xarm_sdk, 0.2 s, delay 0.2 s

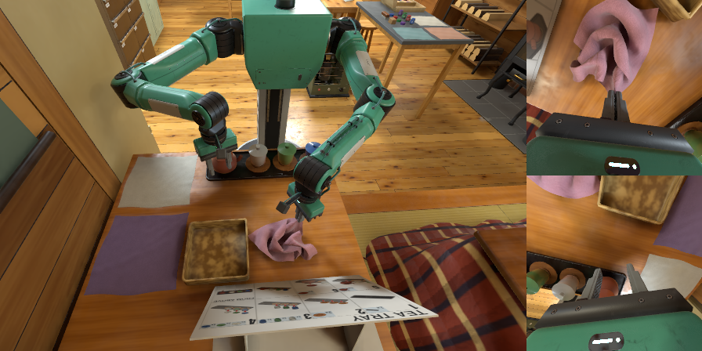R 598 -258 175, 0 1 -100, 42 -91 -1, 46. L 734 -18 78, -1 0 -100, -91 -41 1, 2. Base. Camera 1104 -180 725, -64 7 -76, 8 100 2
right.set_servo_cartesian([598.4, -258.1, 175.4, -179.7, 0.0, 24.8])
right.set_gripper_position(357)
left.set_servo_cartesian([734.4, -18.3, 78.2, 179.5, 0.0, -65.8])
left.set_gripper_position(17)
base.move(0.0, 0.0, 0.0)

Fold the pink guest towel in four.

right.set_servo_cartesian([598.3, -258.0, 175.3, -179.7, 0.0, 24.8])
left.set_servo_cartesian([719.3, 6.3, 113.0, 179.2, 0.5, -63.4])
left.set_gripper_position(31)
